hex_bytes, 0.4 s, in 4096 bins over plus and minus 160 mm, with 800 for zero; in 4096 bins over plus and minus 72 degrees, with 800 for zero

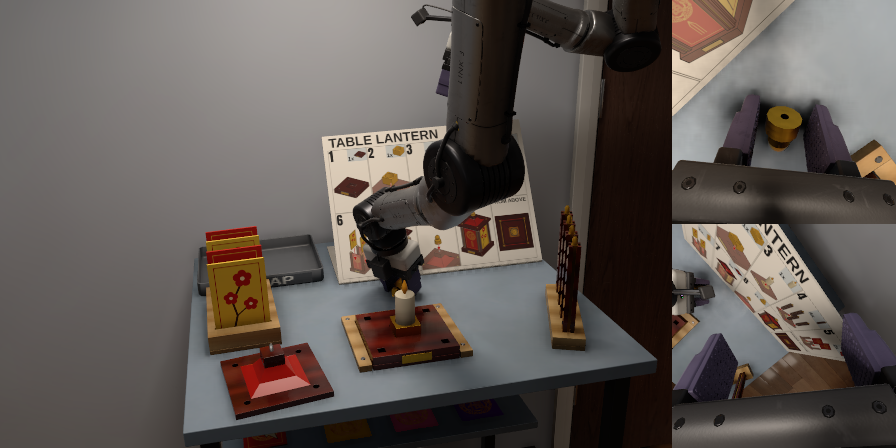R 213 224 1298, -25 94 24, 35 -14 92, 94. L 93 575 1136, 22 94 26, 75 0 -66, 42. Base. Camera 593, -2 36 93, 100 6 0

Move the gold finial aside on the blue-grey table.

800800800800800800000800800800800800800FF4800800800
